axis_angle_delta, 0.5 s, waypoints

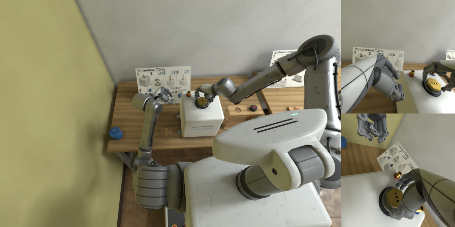R 597 -31 294, 0 -1 -100, 83 55 0, 65, tips 12 10 134, 26 92 135, 7 91 136, -11 44 70. L 583 156 344, 2 -71 -70, -100 -6 3, 6, tips 17 -34 122, 19 -67 124, 7 -47 80, -11 -43 71. Base. Camera 2 185 1088, 54 -1 -84, -6 -100 -2

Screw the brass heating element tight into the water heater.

right position: -0.1 -0.1 -0.1; rotation: 0.00 0.01 1.00 61.4; gripper: 6.5; thumb: 0.0 0.0 0.0; index: 0.0 0.0 0.0; middle: 0.0 0.1 0.0; ring: 0.0 -0.1 0.1
left position: 0.0 0.1 0.0; gripper: 0.7; thumb: 0.0 0.0 0.0; index: 0.0 0.0 0.0; middle: 0.0 0.0 0.0; ring: 0.0 0.0 0.0
base: 0.0 0.0 0.0
